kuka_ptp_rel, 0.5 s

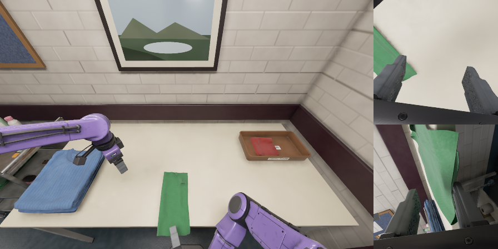R joints 47 -6 35 99 -150 -147 100, 235 58 20, 92 32 -23, -24 0 -97, 47. L joints 152 52 22 120 -44 -76 18, 431 285 262, 0 0 -100, 70 71 0, 80. Torso joints 816. Base. Head 0 43. Camera 133 0 758, 73 0 -68, 0 -100 0

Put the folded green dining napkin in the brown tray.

R: PTP_REL {A1 -0.58, A2 -0.44, A3 -0.54, A4 -1.29, A5 -0.20, A6 0.55, A7 0.29}
R: GRIP(0.0)
